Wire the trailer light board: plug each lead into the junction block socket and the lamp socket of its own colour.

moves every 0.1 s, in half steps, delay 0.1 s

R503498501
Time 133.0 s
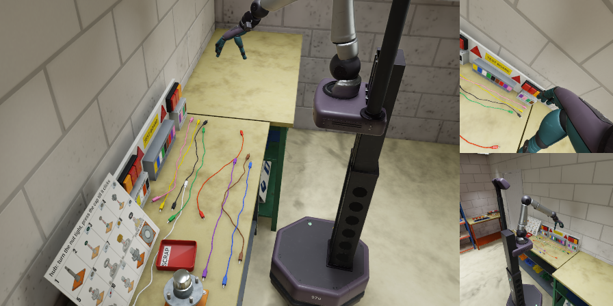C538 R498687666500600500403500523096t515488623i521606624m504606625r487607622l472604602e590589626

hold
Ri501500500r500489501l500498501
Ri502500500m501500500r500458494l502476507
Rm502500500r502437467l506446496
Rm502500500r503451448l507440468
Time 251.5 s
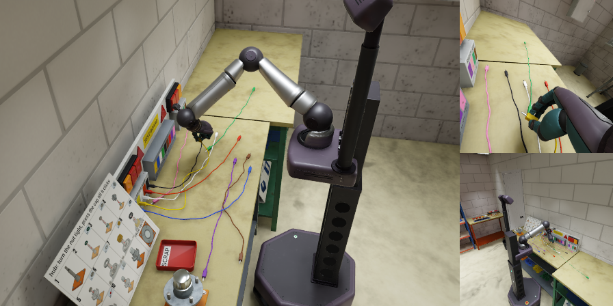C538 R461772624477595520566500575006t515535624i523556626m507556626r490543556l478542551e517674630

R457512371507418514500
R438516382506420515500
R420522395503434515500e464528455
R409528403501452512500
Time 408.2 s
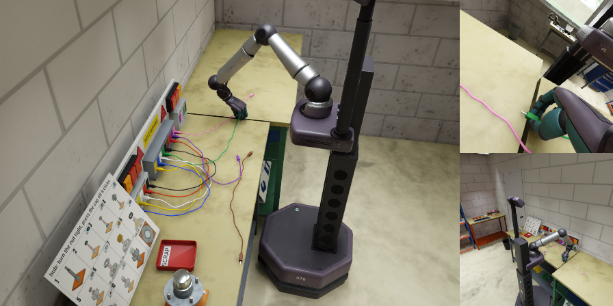C538 R508794708503599510596500472007t515537624i523558625m506559624r490540561l479540555e537677700

Rt503524490i498487495m500490495r500501497l500500498
Rt503523490l500501498
Rt503522491i499488495r500501498l500501498
Rr500501498l500501498
hold
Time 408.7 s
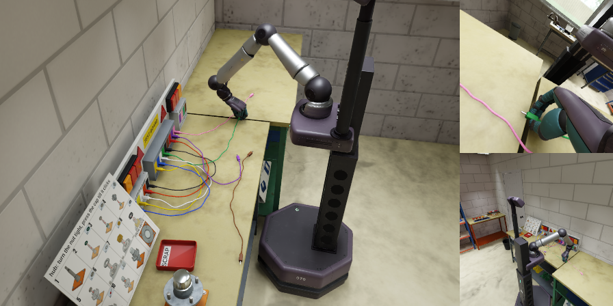C538 R508794708503599510596500472007t515536624i524558625m507559624r490541557l478541552e537677700

R502492499i498489496m499491496r500501499l500501499
R500478500r499502499
R493452497503488501500m499490496
R483426493504468499500
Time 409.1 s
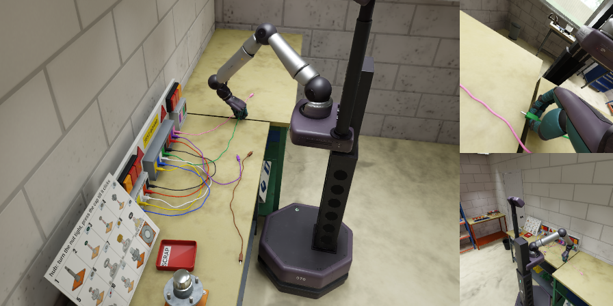C538 R508792708503599510596500472007t515536624i524558625m507559624r490543556l478542551e537677700

R466412487509446499500
R450414484513432498500t502521492
R437428483517424500500
R428446480518420502500
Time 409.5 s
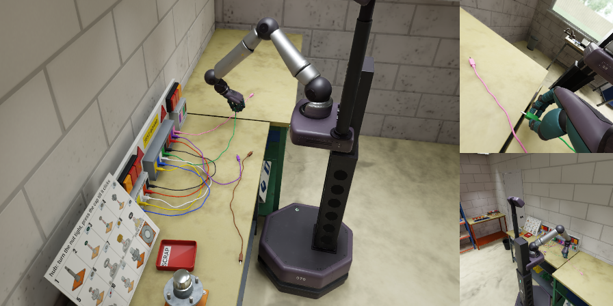C538 R501778706499599517600500507007t515536624i524558625m507559625r489543556l478542551e537667691

R420466480518418505500t502520492m499491495
R414486477516418506500
R409498478516418509500i497490496m499491496
R408508476514418510500t503521492i497489496
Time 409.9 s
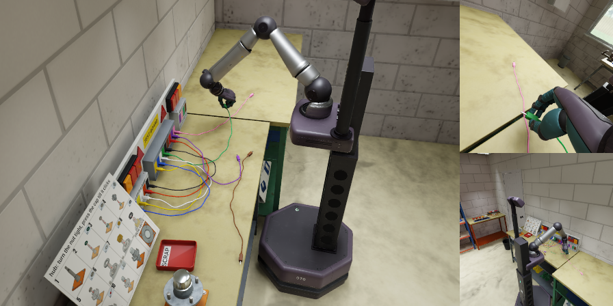C538 R488774704488597522589500545007t515536624i524558625m506559624r489543556l478542551e535664684

R408510479512418511500t503522491i497488495m499490495
R408512479511418512500
R407516482510418515500
R407522489509418516500t503523490i498487495
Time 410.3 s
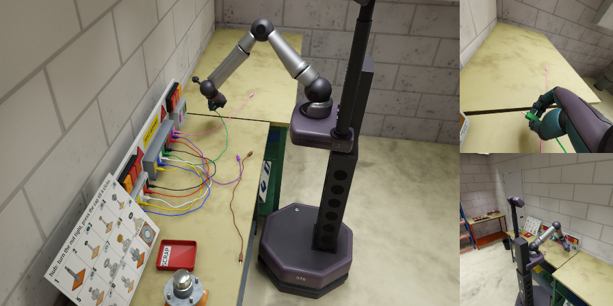C538 R472775700473594520559500581007t515536624i523558625m506559624r489543556l478542551e531664679

R412530495506426515500t503524490m500489495
R417538504504444512500i498486495
R432538508503464508500
R450530508501482504500
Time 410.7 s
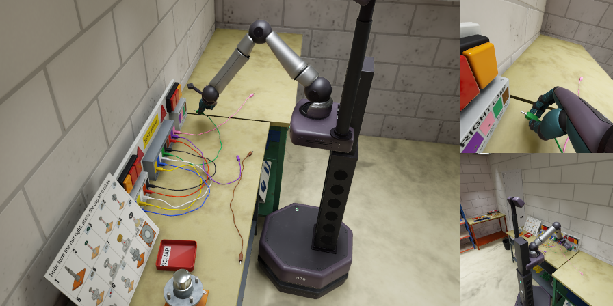C538 R457780699460591510524500597007t515536624i523558625m506559624r489543556l478542551e529666678

R470518509
R486508505t503522491i498487495m499490496
hold
hold
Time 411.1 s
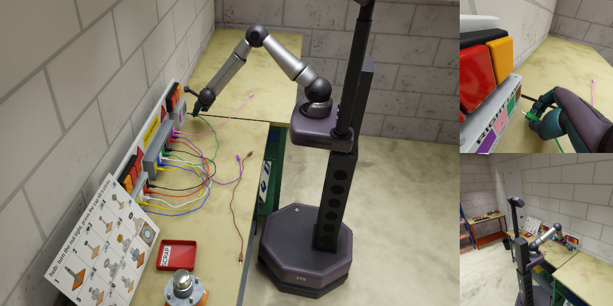C538 R451783699459591508518500598007t515536624i523558625m506559624r489543556l478542551e526670679

Rt502521492i499488496m500491496
Rt502520492
Ri498489496
Rt502519493
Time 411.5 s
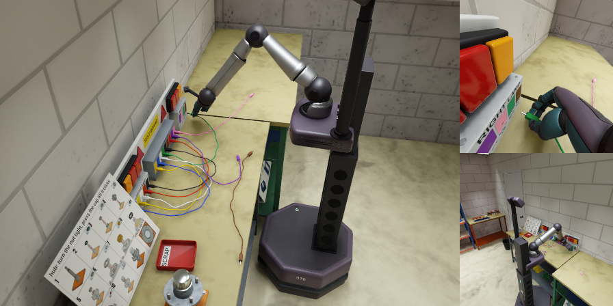C538 R451784699459591508519500598007t515536624i524558626m507559625r489543556l478542551e526670679

Rt502518493i498490496m499492496
hold
R501498502t502517494
R495496503499500488500t502518493i498491496
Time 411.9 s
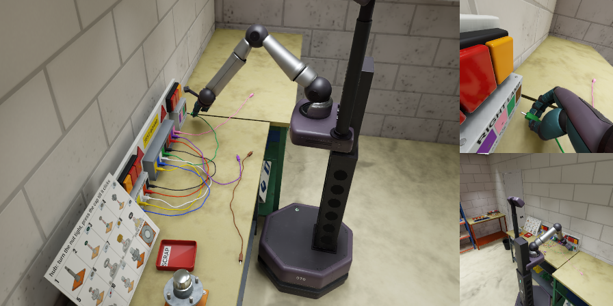C538 R451784699459591508519500598008t515536624i524558625m507559624r489543556l478542551e526671679

R489492505495504475500
R480488506492506460500
R475486505489508452500t502521492i498489496m499491496
R473488504490506458500t503523491i498488495m499490495
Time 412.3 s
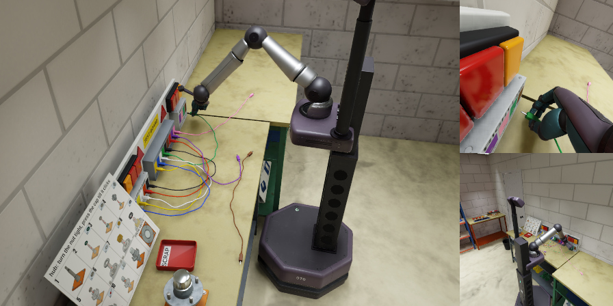C538 R449782701476597506522500598008t515536624i523558625m506559624r489543556l478542551e524675680

R477492501493504468500
R485496503
R491496501
R494498502499500498500
